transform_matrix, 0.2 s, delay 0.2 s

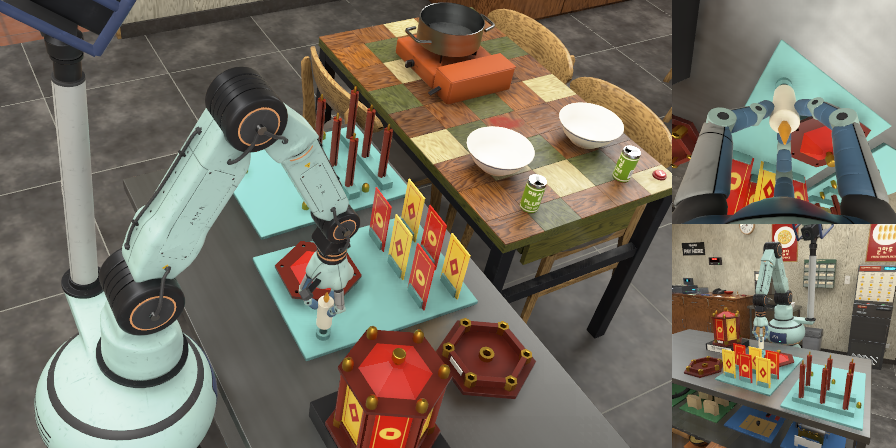R 366 4 936, 0 0 -100, -2 100 0, 27, tips 0 -21 146, 19 11 147, -18 11 146. Base. Camera -202 -899 2186, 39 61 -69, 88 -47 8
matrix: -1.000 -0.018 0.005 0.366 -0.018 1.000 0.000 0.004 -0.005 0.000 -1.000 0.936; gripper: 0.027; thumb: 0.000 -0.021 0.146; index: 0.019 0.011 0.147; middle: -0.018 0.011 0.146
base: 0.000 0.000 0.000

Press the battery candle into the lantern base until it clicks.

matrix: -1.000 -0.017 0.005 0.417 -0.017 1.000 0.000 -0.019 -0.005 0.000 -1.000 0.961; gripper: 0.012; thumb: 0.000 -0.001 0.136; index: -0.008 -0.005 0.130; middle: 0.007 -0.003 0.130
